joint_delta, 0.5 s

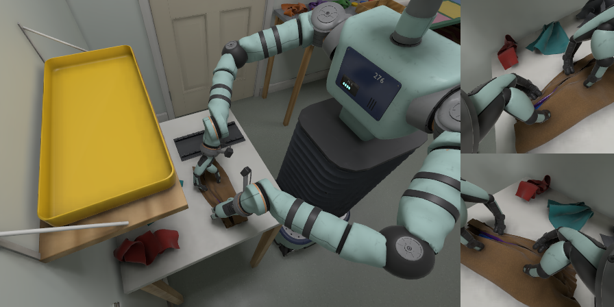R joints 72 37 -75 82 75 -58 92, 559 -28 22, -25 40 -89, 96 0 -27, 36, tips 12 16 104, 18 63 105, 3 66 105. L joints 68 44 -74 90 69 -56 95, 549 64 20, -19 -39 -90, -98 0 21, 32, tips 12 -18 104, 18 -62 105, 3 -63 105. Torso joints 228. Base. Camera 673 336 709, -26 -53 -80, -91 40 3

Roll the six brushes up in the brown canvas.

R488509499534437504541513t500494500i500506500m499510501 L492511492531444510539515t500506500i500494500m500488501
